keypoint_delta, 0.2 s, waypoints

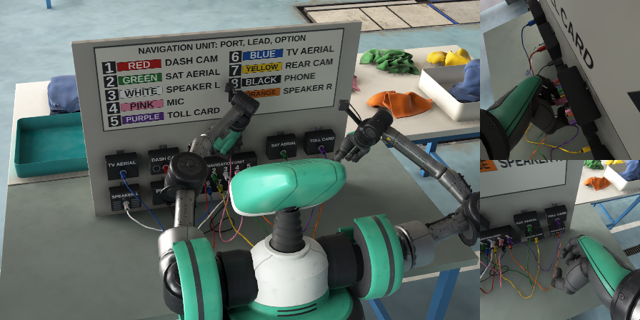R 296 978 1417, -55 84 -3, 34 25 91, 12, tips 17 28 106, 18 66 108, 6 43 75, -10 40 66, -21 39 59. L 0 1038 1543, 30 86 41, 88 -41 24, 9, tips 17 -30 106, 18 -65 108, 6 -43 73, -10 -40 63, -21 -38 57. Base. Camera 1272, 2 57 82, 100 -3 0

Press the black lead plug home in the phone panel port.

R500500499498498497501500505t500499500i500500500m500500500l500500499 L510503464494486526487490524t501501500i500501500m500499501r500500502l500499503 B500500500
